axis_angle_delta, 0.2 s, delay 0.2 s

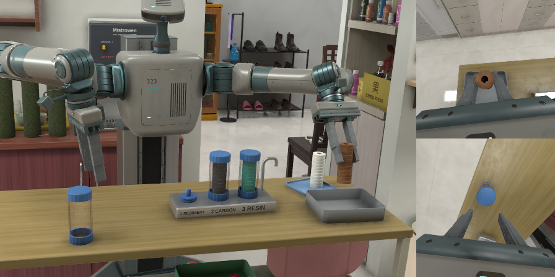R 694 -360 173, -3 16 -99, -99 -15 0, 72. L 766 321 167, 59 -4 -80, -8 -100 0, 38. Camera 1901 -567 607, -89 37 -28, 37 93 4

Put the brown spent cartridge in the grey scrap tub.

right position: 1.2 -3.8 -0.8; rotation: -0.99 -0.16 0.02 8.8
left position: 0.2 1.4 -1.8; rotation: 0.18 -0.08 0.98 0.3; gripper: 2.8
